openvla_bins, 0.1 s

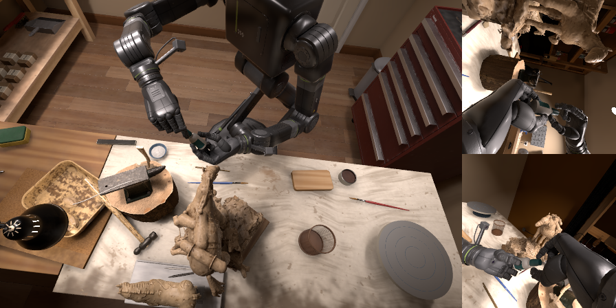R -125 -63 596, 28 65 71, 34 62 -71, 12, tips 15 28 124, 15 65 126, 7 44 64, -10 42 57, -22 41 51. L -95 -37 635, -72 -45 -53, 55 -84 -2, 13, tips 16 -28 124, 16 -66 125, 6 -45 63, -10 -43 56, -22 -42 51. Camera 785, 6 -47 -88

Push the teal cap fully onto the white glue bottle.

128 128 128 130 130 127 75 128 128 128 128 128 128 128 127 131 128 128 128 128 128 128 128 128 128 128 128 128 0 128 128 128 128 128 128 128 128 128 128 128 128 128 128 128
